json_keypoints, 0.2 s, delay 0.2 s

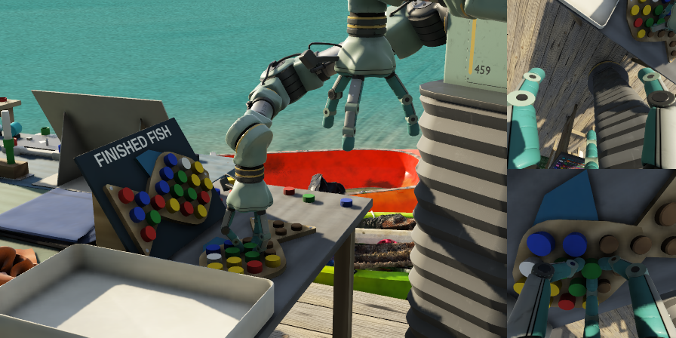R 447 -327 25, 0 0 -100, -88 48 0, 23, tips 0 -20 145, 17 10 145, -16 10 145. L 451 -6 340, 0 0 -100, 0 -100 0, 142, tips 0 82 147, 71 -41 147, -71 -41 147. Base. Camera 1198 739 601, -56 -78 -30, -81 58 -1
{"right": {"points": [446.7, -326.4, 145.0, 465.6, -337.2, 25.0, 428.1, -316.7, 24.9], "thumb": [0.0, -19.6, 144.7], "index": [16.9, 9.9, 145.0], "middle": [-15.9, 10.3, 144.9]}, "left": {"points": [451.0, -5.6, 460.3, 450.9, -86.6, 340.2, 450.8, 75.5, 340.3], "thumb": [0.0, 82.0, 146.6], "index": [71.1, -41.0, 146.5], "middle": [-71.1, -41.1, 146.5]}, "base": [0.0, 0.0, 0.000]}

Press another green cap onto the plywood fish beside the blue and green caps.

{"right": {"points": [446.7, -327.5, 148.3, 467.8, -339.7, 28.3, 424.8, -316.2, 28.3], "thumb": [0.0, -23.9, 145.0], "index": [20.0, 11.4, 145.9], "middle": [-18.9, 12.0, 145.7]}, "left": {"points": [453.7, -7.8, 459.7, 453.5, -88.6, 339.5, 453.4, 73.5, 339.8]}, "base": [0.2, 0.0, 0.000]}
